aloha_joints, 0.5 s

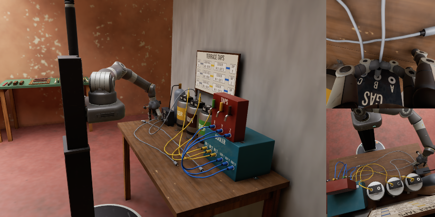R joints -68 83 -46 56 -121 -62 134, 593 490 48, 20 -12 -97, -7 99 -14, 0, tips 0 -14 159, 30 92 178, 0 6 159, -30 90 178. Torso joints 847. Base. Camera -150 -1258 696, 40 88 -28, 91 -41 2
[-1.195, 1.446, -0.810, 0.985, -2.118, -1.079, 2.335, 0.00, 0.000, -0.014, 0.159, 0.030, 0.092, 0.178, 0.000, 0.006, 0.159, -0.030, 0.090, 0.178, 0.847, 0.000, 0.000, 0.000]

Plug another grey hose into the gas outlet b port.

[-1.161, 1.464, -0.811, 0.932, -2.117, -1.101, 2.337, 0.00, 0.000, 0.001, 0.149, 0.030, 0.094, 0.176, 0.000, -0.015, 0.146, -0.030, 0.094, 0.176, 0.847, 0.000, 0.000, 0.002]
